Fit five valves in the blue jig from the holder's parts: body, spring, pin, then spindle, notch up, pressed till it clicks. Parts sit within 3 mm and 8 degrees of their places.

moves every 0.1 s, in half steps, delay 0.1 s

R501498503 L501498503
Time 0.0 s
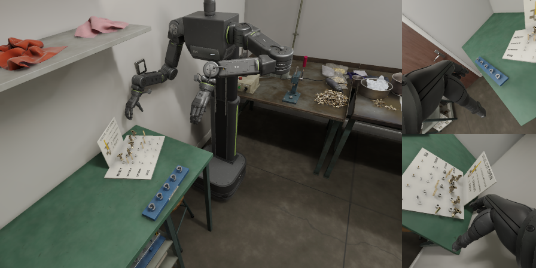C539 R388682532500600500445500416081t513490603i518589604m503590605r489590602l476588586e434653617 L489637456500600500555500583081t513510603i518411604m503410605r489410602l476412586e578589481

B501500503
B502502509
B504504519
B506505529
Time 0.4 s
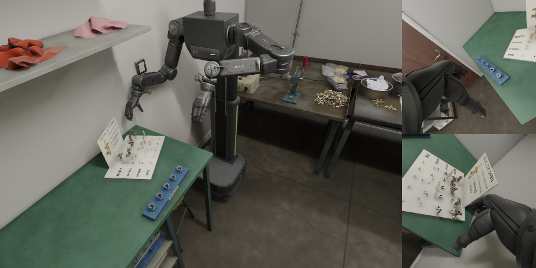C539 R391682526500600500448500414081t513490603i518589604m503590605r489590602l476588586e434653614 L494637454500600500552500586081t513510603i518411604m503410605r489410602l476412586e581589482

B509506538
B511508546
B512510554
B513512561
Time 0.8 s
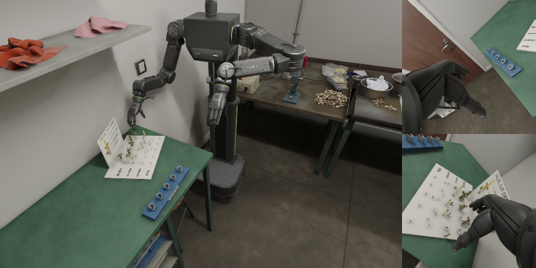C539 R401682506500600500459500409081t513490603i518589604m503590605r489590602l476588586e432653597 L512637447500600500541500591081t513510603i518411604m503410605r489410602l476412586e596589486

R503498502 B514513567
B516514572
B517514576
B517515579
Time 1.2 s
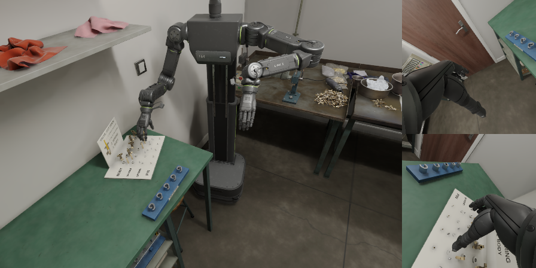C539 R424682476500600500479500402081t513490603i518589604m503590605r489590602l476588586e436653571 L546637441500600500521500598081t513510603i518411604m503410605r489410602l476412586e619589497

B517516582
B518516583
B518515582
B517515580
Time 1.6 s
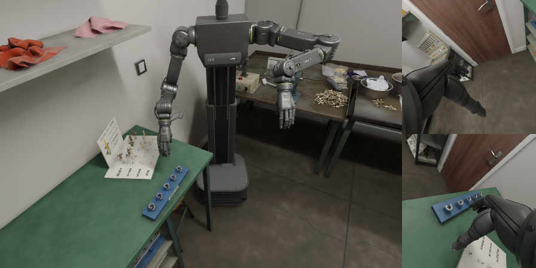C539 R463682444500600500507500400081t513490603i518589604m503590605r489590602l476588586e446653543 L589637444500600500493500600081t513510603i518411604m503410605r489410602l476412586e642589516

B517515577
B516514574
B515513569
B514512563
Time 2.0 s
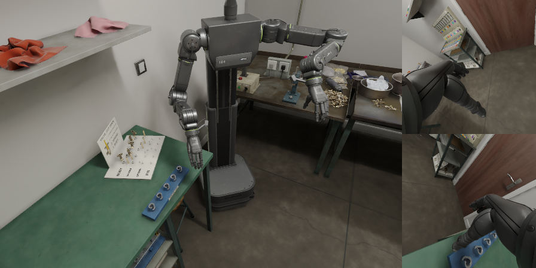C539 R495682429500600500526500403081t513490603i518589604m503590605r489590602l476588586e461653520 L618637454500600500474500597081t513510603i518411604m503410605r489410602l476412586e658589537

B512510556
B510509549
B509507541
B508506532
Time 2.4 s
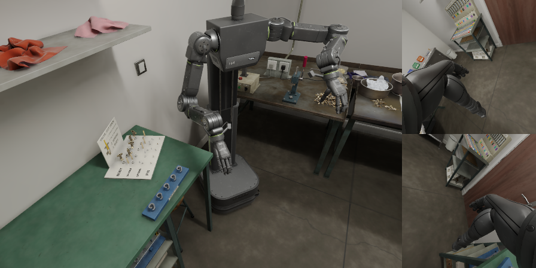C539 R521682422500600500540500408081t513490603i518589604m503590605r489590602l476588586e474653507 L639637465500600500460500592081t513510603i518411604m503410605r489410602l476412586e666589554

B505504522
B503502512
hold
hold
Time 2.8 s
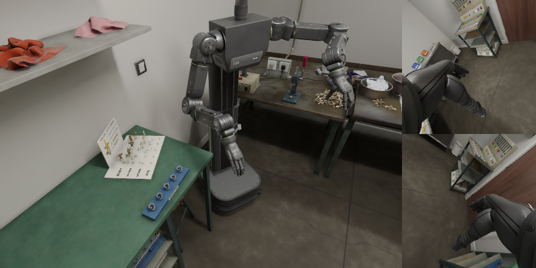C539 R529682420500600500544500410081t513490603i518589604m503590605r489590602l476588586e478653503 L645637469500600500456500590081t513510603i518411604m503410605r489410602l476412586e668589558

hold
hold
hold
hold
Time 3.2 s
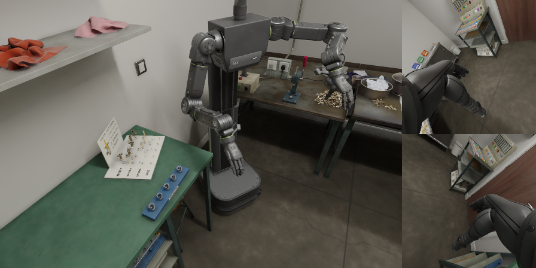C539 R528682420500600500544500410081t513490603i518589604m503590605r489590602l476588586e478653503 L645637468500600500456500590081t513510603i518411604m503410605r489410602l476412586e668589558

Rm500497500
Ri498500500m500480498r500487501l500496502
Ri496500500m501457483r500463494l502476506
Ri495500500m502453463r502447471l505451493
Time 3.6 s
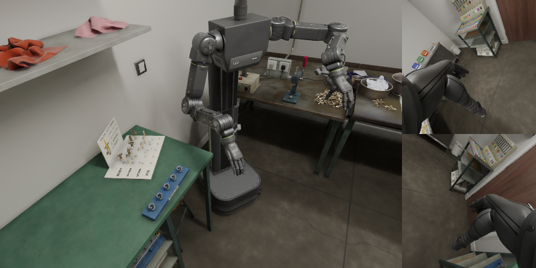C539 R528682420500600500544500410071t513490603i515589604m504557597r489564601l477573591e478653503 L645637468500600500456500590081t513510603i518411604m503410605r489410602l476412586e668589558

Rm501470463r502458456l506450469
Rm501489477r502482463l504471462
Rr501497482l501493471
Rm500499495l500500490
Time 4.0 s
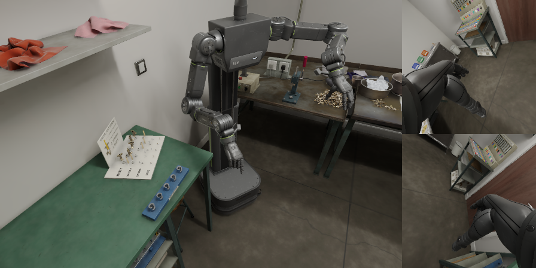C539 R528682420500600500544500410060t513489603i513587604m505537566r492534559l482533553e478653503 L645637468500600500456500590081t513510603i518411604m503410605r489410602l476412586e668589558

R496498502t500501501i500498501r500500496l500500495
R482500511t500507501i500493501
R460502521499502502500t500511501i500488501
R428506537499504502500t500512501i500488500
